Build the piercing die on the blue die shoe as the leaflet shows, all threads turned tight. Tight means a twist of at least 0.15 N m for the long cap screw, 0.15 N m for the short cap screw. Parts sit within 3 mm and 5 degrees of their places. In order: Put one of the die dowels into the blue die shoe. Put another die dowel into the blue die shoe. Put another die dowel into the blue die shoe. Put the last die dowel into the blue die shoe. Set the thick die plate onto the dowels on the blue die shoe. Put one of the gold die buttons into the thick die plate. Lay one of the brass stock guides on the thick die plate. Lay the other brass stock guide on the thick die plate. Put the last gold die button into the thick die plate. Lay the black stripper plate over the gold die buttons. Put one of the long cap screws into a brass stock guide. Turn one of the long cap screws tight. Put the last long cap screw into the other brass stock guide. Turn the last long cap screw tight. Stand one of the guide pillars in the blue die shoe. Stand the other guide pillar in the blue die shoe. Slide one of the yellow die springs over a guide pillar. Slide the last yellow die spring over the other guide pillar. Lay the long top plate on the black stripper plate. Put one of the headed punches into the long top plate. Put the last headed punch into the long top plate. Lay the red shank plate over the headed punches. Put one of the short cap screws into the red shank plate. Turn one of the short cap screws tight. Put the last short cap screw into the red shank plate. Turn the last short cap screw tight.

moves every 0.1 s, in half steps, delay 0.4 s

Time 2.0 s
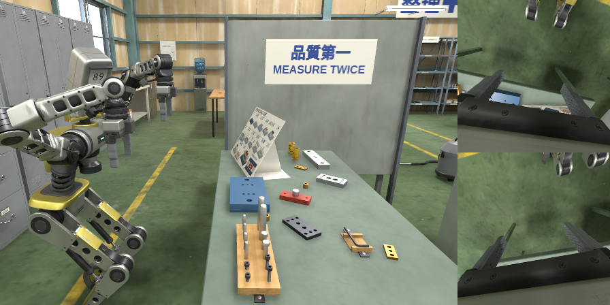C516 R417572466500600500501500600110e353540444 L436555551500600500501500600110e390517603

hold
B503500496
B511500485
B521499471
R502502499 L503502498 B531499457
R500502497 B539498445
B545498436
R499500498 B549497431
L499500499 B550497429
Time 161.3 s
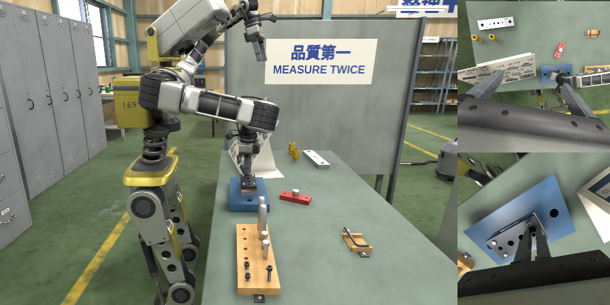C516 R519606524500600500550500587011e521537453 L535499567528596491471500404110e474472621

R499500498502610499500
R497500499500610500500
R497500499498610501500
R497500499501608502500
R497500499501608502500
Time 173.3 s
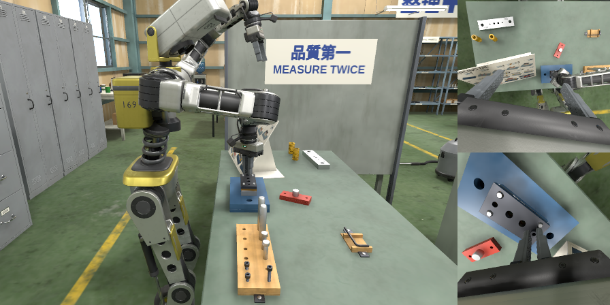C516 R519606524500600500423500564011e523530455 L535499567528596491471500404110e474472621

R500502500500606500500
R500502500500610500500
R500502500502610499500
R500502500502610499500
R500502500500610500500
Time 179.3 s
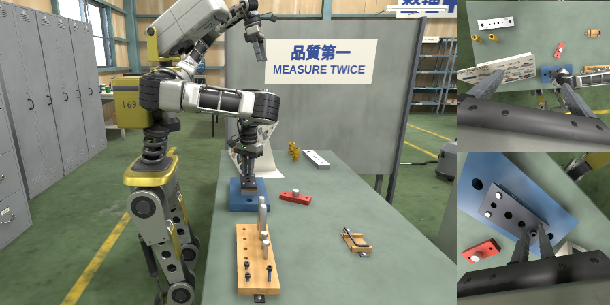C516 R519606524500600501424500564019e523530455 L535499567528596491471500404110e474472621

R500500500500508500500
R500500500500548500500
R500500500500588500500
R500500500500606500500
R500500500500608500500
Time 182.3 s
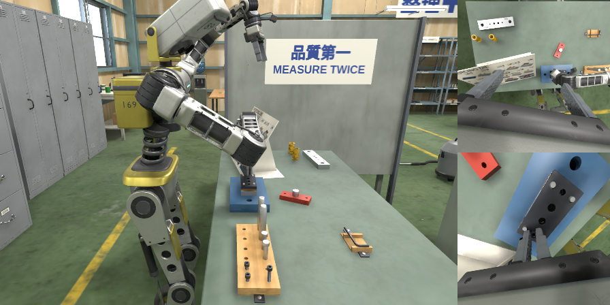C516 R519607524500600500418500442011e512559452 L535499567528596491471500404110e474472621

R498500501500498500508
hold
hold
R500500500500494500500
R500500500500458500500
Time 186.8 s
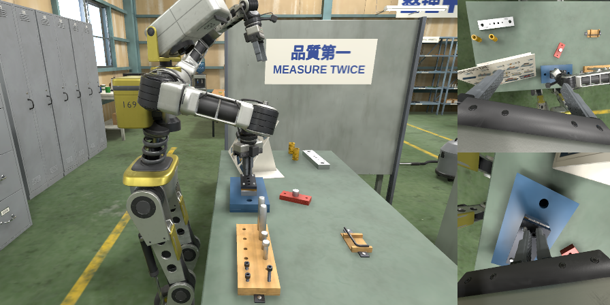C516 R519607524500600500592500539011e520539453 L535499567528596491471500404110e474472621

R497500499498602501500
R497500499500564500500
R498500501500524500500
hold
hold
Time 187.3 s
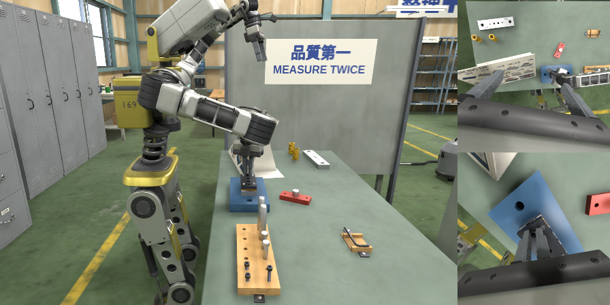C516 R519607524500600500582500442012e519545452 L535499567528596491471500404110e474472621

R500500500500530500500
R500500500500558500500
R500500500500568500500
R500500500500564500500
R500500500500540500500
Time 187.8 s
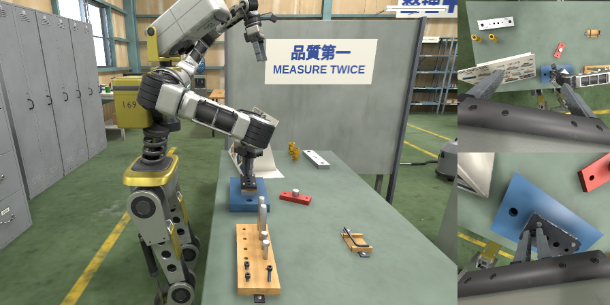C516 R519607524500600500567500426012e518546452 L535499567528596491471500404110e474472621

R500500500500514500500
hold
hold
R500500500500498500514
hold
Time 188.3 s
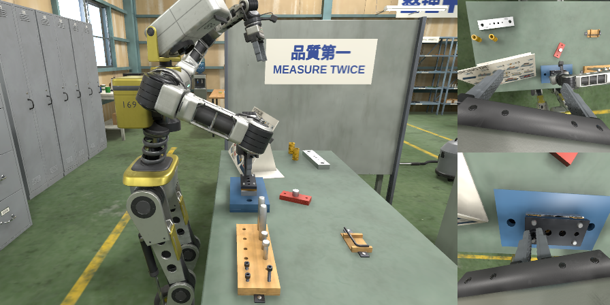C516 R518607524500600500523500403011e517550452 L535499567528596491471500404110e474472621

hold
hold
R500490500
R500472500
R500464487500496500503
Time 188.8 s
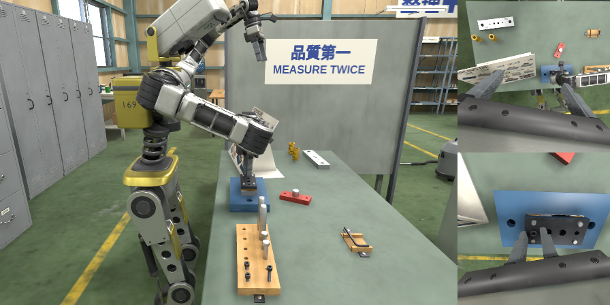C516 R518607524500600500524500403025e517550452 L535499567528596491471500404110e474472621

R502472463500490500500
R504476441500484500500
R503474427500478500500
R502470416500476500500
R502466410500474500500
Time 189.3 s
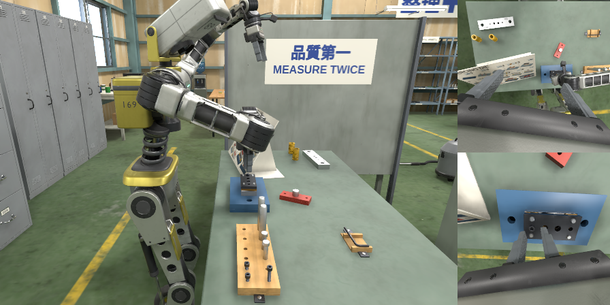C516 R519600520500600500527500404028e518546448 L535499567528596491471500404110e474472621

R503470403500472500500
R504476399500470500500
R502484399498472501500
R504490399498472501500
R504494399498472501500
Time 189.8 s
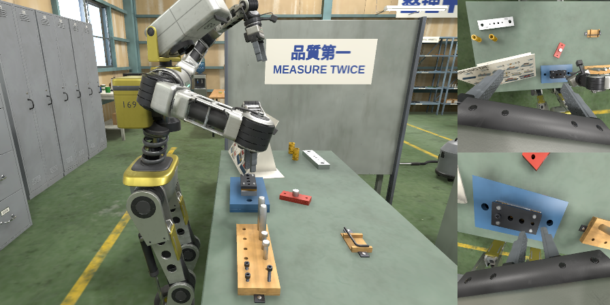C516 R519592497501600501549500413028e512539424 L535499567528596491471500404110e474472621

R503498397500472500500
R503500397500470500500
R503500397498470501500
R504500399498472501500
R504502399500472500500
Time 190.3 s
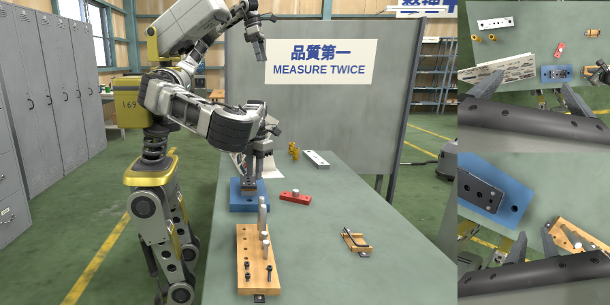C516 R520589468501600501571500429028e494532401 L535499567528596491471500404110e474472621

R503504397500472500500
R503506397500472500500
R504512399498470501500
R504520399498470501500
R503530403500472500500
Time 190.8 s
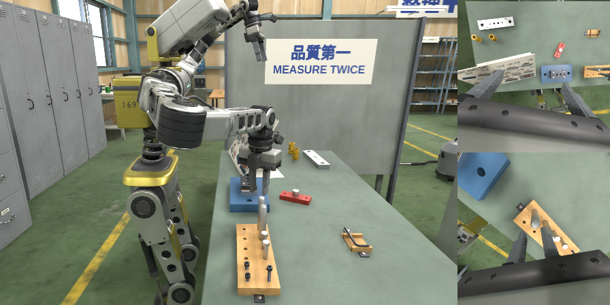C516 R521590440500600501587500451028e471526387 L535499567528596491471500404110e474472621

R503536408500472500500
R501538415499472498500
R503538425499476498500
R502534435498480501500
R501528444498482501500
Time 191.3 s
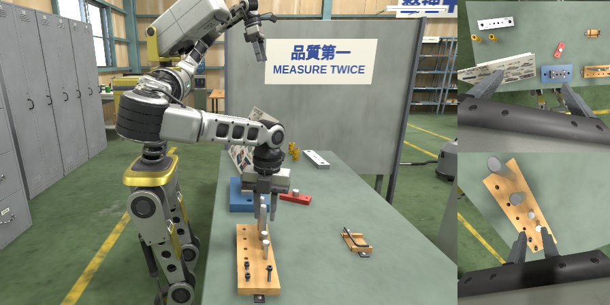C516 R521596413500600501597500476028e458522384 L535499567528596491471500404110e474472621

R503522454500486500500
R502518463500490500500
R501512478499492498500
R501506491
hold
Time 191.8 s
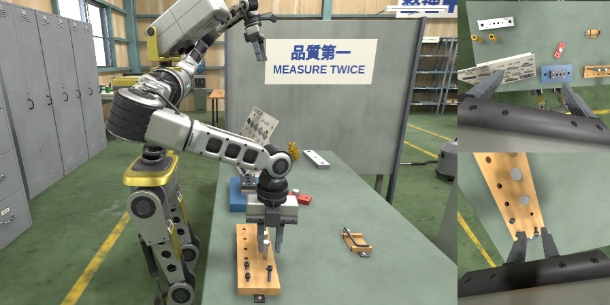C516 R522605395500600501600500494028e456522384 L535499567528596491471500404110e474472621

hold
hold
R501514502499500503500
R499526503
R498528501
R498522501
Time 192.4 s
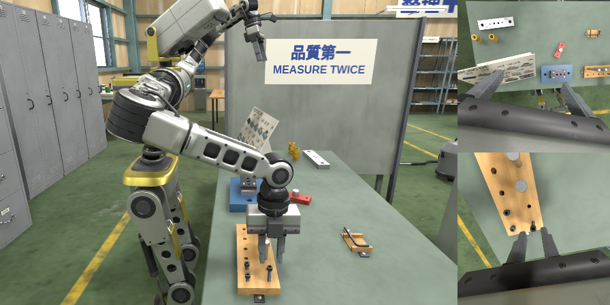C516 R522607392501600500600499498028e456522384 L535499567528596491471500404110e474472621

hold
hold
R500500500
R500500500500500500472
hold
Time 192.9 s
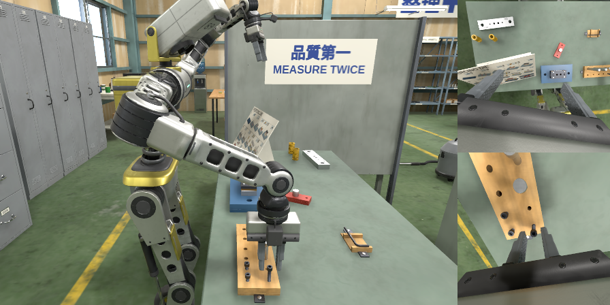C516 R521612393499600500600501498028e458524384 L535499567528596491471500404110e474472621

hold
hold
hold
hold
R500492500
